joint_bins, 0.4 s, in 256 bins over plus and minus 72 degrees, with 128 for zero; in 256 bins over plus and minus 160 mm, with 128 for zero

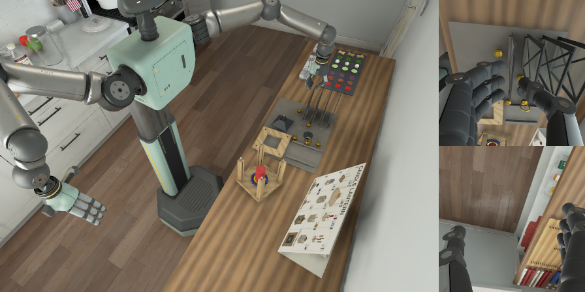R joints 40 139 -49 121 -71 31 67, 201 -592 424, 1 0 -100, 91 41 1, 126, tips 0 -75 145, 23 74 147, 0 74 147, -23 74 147. L joints 101 56 -127 56 -69 21 -82, 554 591 218, 0 0 -100, 100 10 0, 18, tips 0 18 145, 23 -17 146, 0 -17 147, -23 -17 146. Torso joints 927. Base. Camera 798 -598 1188, -37 48 -80, 83 56 -6

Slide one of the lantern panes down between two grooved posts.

128 128 128 128 128 128 128 255 128 128 128 128 128 128 128 128 128 128 128 128 123 127 128 126 132 129 128 37 128 128 128 128 128 128 128 128 128 128 128 128 128 128 128 128
